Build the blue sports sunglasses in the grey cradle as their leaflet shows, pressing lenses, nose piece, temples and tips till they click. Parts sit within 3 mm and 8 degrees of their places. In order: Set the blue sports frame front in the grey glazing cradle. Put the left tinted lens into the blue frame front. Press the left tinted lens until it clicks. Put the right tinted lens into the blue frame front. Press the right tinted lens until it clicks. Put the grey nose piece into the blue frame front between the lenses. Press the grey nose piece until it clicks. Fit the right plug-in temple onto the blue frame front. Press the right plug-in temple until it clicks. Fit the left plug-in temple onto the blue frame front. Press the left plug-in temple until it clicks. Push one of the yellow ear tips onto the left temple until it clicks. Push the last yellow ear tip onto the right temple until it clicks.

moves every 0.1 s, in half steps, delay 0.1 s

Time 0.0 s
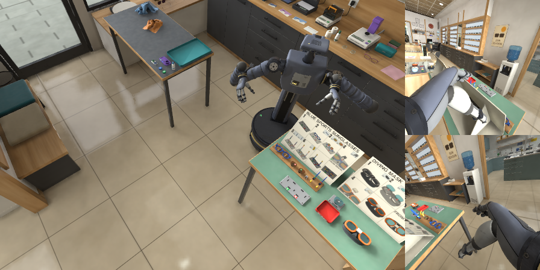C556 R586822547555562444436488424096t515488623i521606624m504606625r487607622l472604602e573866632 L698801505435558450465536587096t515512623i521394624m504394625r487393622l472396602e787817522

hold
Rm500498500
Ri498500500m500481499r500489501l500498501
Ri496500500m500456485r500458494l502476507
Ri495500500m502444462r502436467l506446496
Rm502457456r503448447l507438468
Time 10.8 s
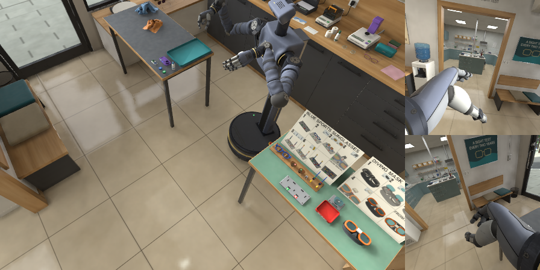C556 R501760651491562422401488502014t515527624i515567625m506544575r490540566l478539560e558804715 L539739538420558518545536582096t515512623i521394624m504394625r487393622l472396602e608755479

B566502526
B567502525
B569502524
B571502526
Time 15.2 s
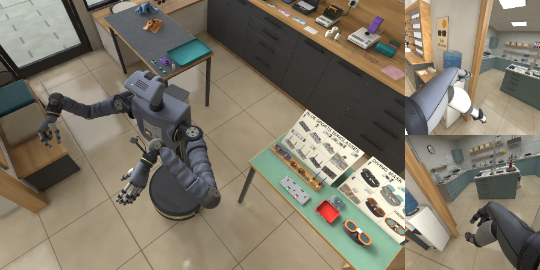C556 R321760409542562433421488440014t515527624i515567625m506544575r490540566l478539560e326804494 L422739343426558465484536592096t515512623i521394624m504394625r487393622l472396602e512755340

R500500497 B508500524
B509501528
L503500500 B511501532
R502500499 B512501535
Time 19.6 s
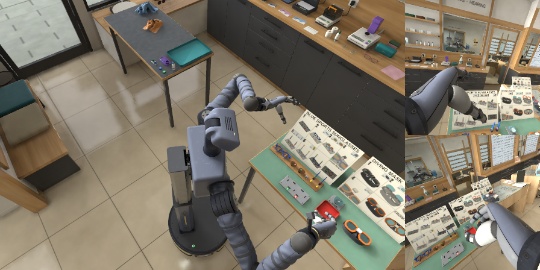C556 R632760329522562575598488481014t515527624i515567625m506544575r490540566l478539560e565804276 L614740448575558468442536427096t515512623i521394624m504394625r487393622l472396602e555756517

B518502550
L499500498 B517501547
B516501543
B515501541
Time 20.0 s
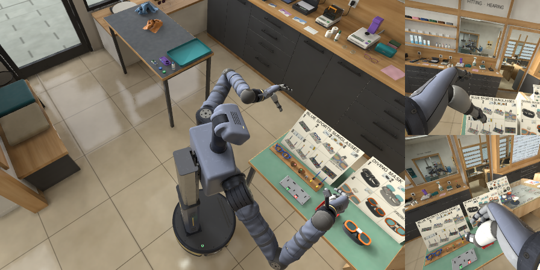C556 R649760354509562578599488498014t515527624i515567625m506544575r490540566l478539560e592804290 L611740468580558481455536418096t515512623i521394624m504394625r487393622l472396602e541756526

L499498498 B514501539
B513501536
R499500498 B511501532
B510501528
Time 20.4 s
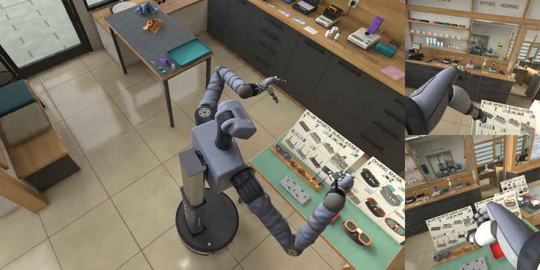C556 R659760375499562579599488511014t515527624i515567625m506544575r490540566l478539560e610804304 L606740483581558492466536413096t515512623i521394624m504394625r487393622l472396602e530756532

B509501526
B507501522
B506501518
R499498496 L500500497 B505501516
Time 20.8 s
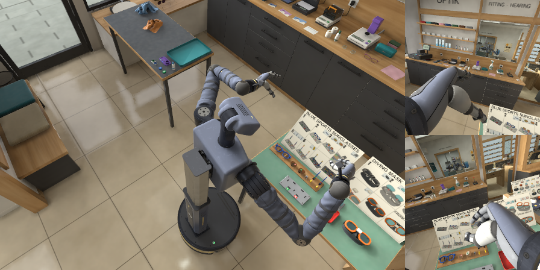C556 R664760388492562578597488519014t515527624i515567625m506544575r490540566l478539560e621804314 L602740492582558498473536411096t515512623i521394624m504394625r487393622l472396602e522756534

B503501512
R499500498 B501501507
hold
hold
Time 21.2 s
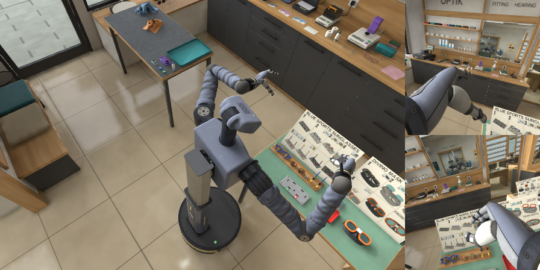C556 R665760393490562578597488522014t515527624i515567625m506544575r490540566l478539560e625804318 L601740495582558501476536410096t515512623i521394624m504394625r487393622l472396602e520756535

hold
hold
hold
hold
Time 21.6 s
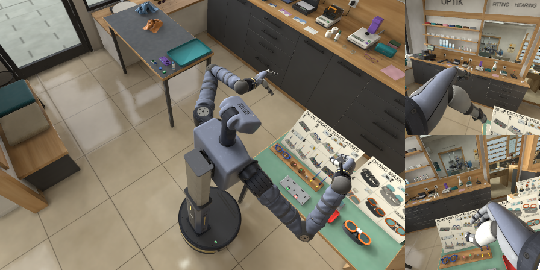C556 R665760394490562578597488522014t515527624i515567625m506544575r490540566l478539560e625804318 L600740495582558501476536410096t515512623i521394624m504394625r487393622l472396602e519756535

R500500500
hold
hold
hold
R495516512 B500500500
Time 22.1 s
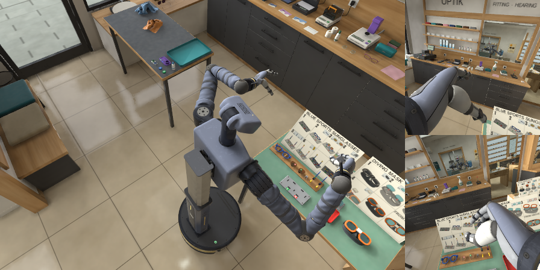C556 R665760394490562578597488523014t515527624i515567625m506544575r490540566l478539560e625804318 L600740495582558501476536410096t515512623i521394624m504394625r487393622l472396602e519756535

R490534526498498501500
R488552541497496500500
R484564552497494500500
R480576561496492501500
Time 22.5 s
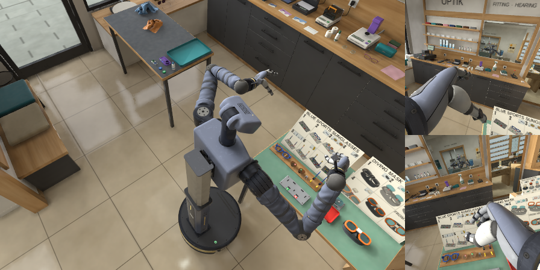C556 R663768401488563577596488525014t515527624i515567625m506544575r490540566l478539560e623809320 L600740495582558501476536410096t515512623i521394624m504394625r487393622l472396602e519756535

R478580565496492501500
R478580565497492500500
R478580565496492498500
R478582565494492499500
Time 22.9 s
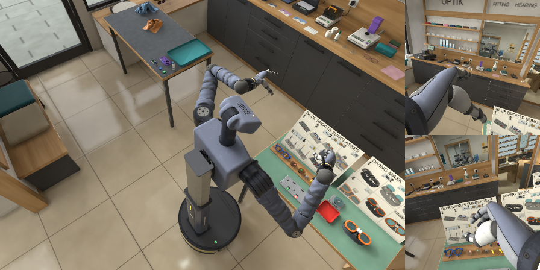C556 R658786415483565574594490531014t515527624i515567625m506544575r490540566l478539560e617818325 L600740495582558501476536410096t515512623i521394624m504394625r487393622l472396602e519756535

R477580566496492501500
R478580568496492501500
R480580566494492499500e475534539
R478580565494490499500
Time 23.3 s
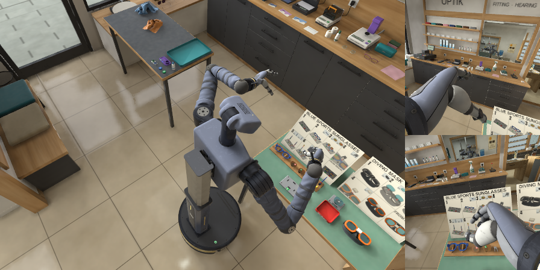C556 R653804430478568570592491538014t515527624i515567625m506544575r490540566l478539560e612825331 L600740495582558501476536410096t515512623i521394624m504394625r487393622l472396602e519755535

R477582566494490499500
R477582566494492499500
R477580566496492501500
R477578566496490501500
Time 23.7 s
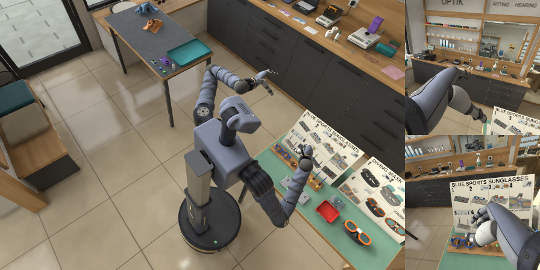C556 R648823445473571565589493545014t515527624i515567625m506544575r490540566l478539560e607832340 L600740495582558501476536410096t515512623i521394624m504394625r487393622l472396602e519755535

R477578566494490499500
R477580566494490499500
R477580566494490499500
R477578566493490501500
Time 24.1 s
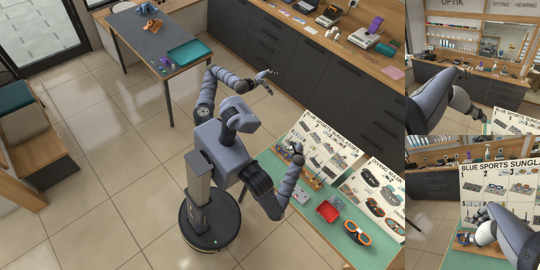C556 R643841459467573560585496552014t515527624i515567625m506544575r490540566l478539560e604836349 L600740495582558501476536410096t515512623i521394624m504394625r487393622l472396602e519755535

R475578564493490501500
R477572560494490499500
R480564551496492501500
R485546536497494500500
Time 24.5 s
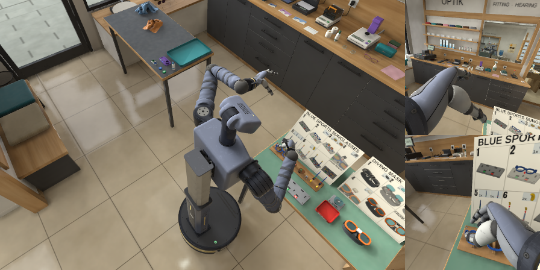C556 R638858473462576553580499559014t515527624i515567625m506544575r490540566l478539560e602837360 L600740495582558501476536410096t515512623i521394624m504394625r487393622l472396602e519755535

R489532522497494500500
R496516511
hold
hold
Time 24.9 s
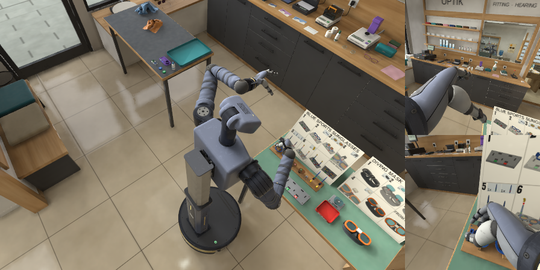C556 R636864478460576551578500562014t515527624i515567625m506544575r490540566l478539560e602837366 L600740495582558501476536410096t515512623i521394624m504394625r487393622l472396602e519755535

hold
R499510498
R500520497
R500522500
R500518500
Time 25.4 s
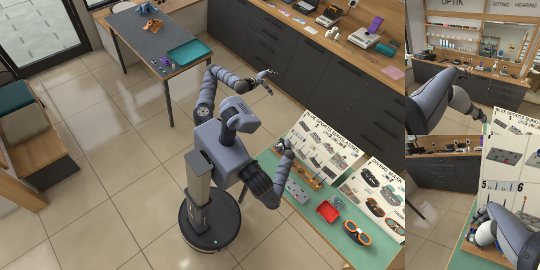C556 R636866477460576551579500562014t515527624i515567625m506544575r490540566l478539560e602837365 L600740495582558501476536410096t515512623i521394624m504394625r487393622l472396602e519756535

R500514500
R500508500
R500504500
hold
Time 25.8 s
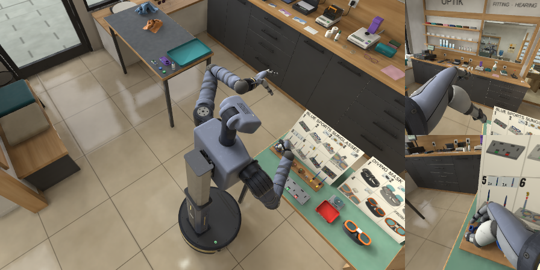C556 R636869478460576551579500562014t515527624i515567625m506544575r490540566l478539560e601838366 L600740495582558501476536410096t515512623i521394624m504394625r487393622l472396602e519755535

hold
Rt500504500i500496500
Rt500505500i500495500
Rt500505500i500495500
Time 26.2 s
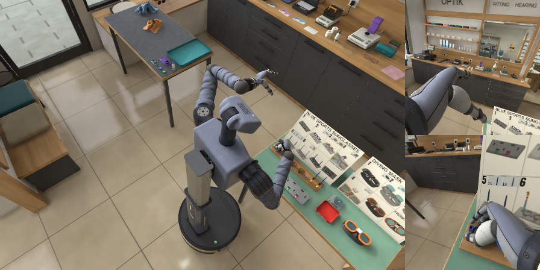C556 R636869478460576551579500562011t515528624i515565626m506543575r490540566l478539560e601838366 L600740495582558501476536410096t515512623i521394624m504394625r487393622l472396602e519755535

Rt500504500i500494500
Rt500504500i501495500
Rt500504500i501494500
Rt500501500i500498500
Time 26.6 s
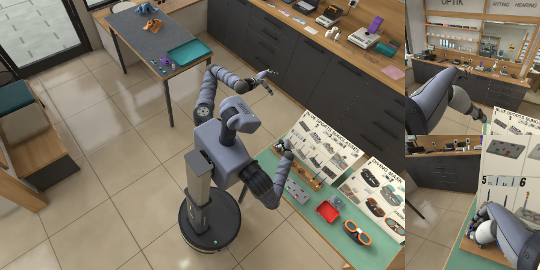C556 R636869478460576551579500562004t515533625i516560626m506543575r490540566l478539560e601838366 L600740495582558501476536410096t515512623i521394624m504394625r487393622l472396602e519755535

Rt501507498i501492497m500500499l500500499
Rt501515495i502485494m500500497r500500497l501500497
Rt502520492i504480491
Ri503482492m500500497r500500497
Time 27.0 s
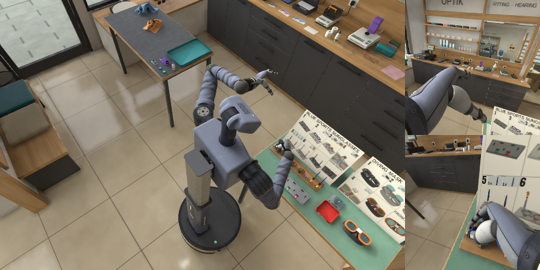C556 R636869478460576551579500562002t515534624i516557625m506544573r490540564l479539558e601838366 L600740495582558501476536410096t515512623i521394624m504394625r487393622l472396602e519755535

Rt502520493i503481492m500500497r500500497l501501497
Rt503519493m500500497
Rm500500497r500500497
Rm500500497r500500497l500500498
R499496498
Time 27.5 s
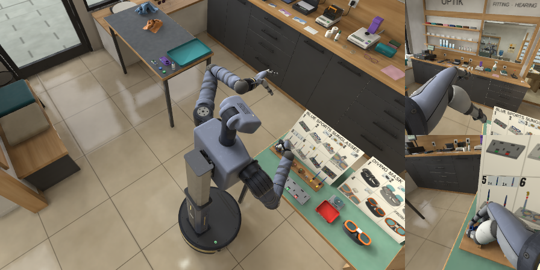C556 R636869478460576551579500562001t515535624i516557625m506544569r490540561l479540555e601838366 L600740495582558501476536410096t515512623i521394624m504394625r487393622l472396602e519755535

R500484497499500498500m500500497r500501497l500500498
R501470489
R503462466499500498500
R506464441m500500497r500501499l500501499
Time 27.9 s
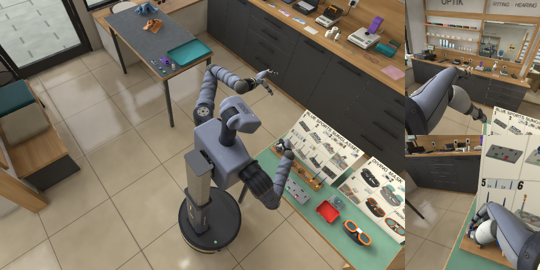C556 R636866477461577550579500562001t515535624i516557625m506544566r490541557l479540552e602837365 L600740495582558501476536410096t515512623i521394624m504394625r487393622l472396602e519755535

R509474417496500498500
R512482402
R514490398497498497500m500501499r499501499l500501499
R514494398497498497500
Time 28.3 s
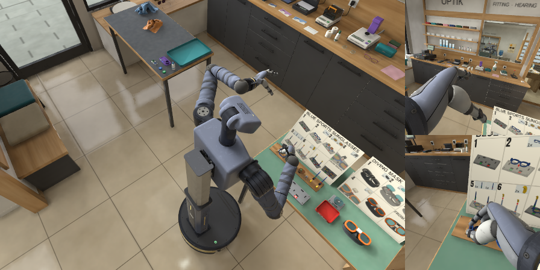C556 R638860459462579549579500561001t515535624i516557625m507544563r490542557l478541552e602836349 L600740495582558501476536410096t515512623i521394624m504394625r487393622l472396602e519756535

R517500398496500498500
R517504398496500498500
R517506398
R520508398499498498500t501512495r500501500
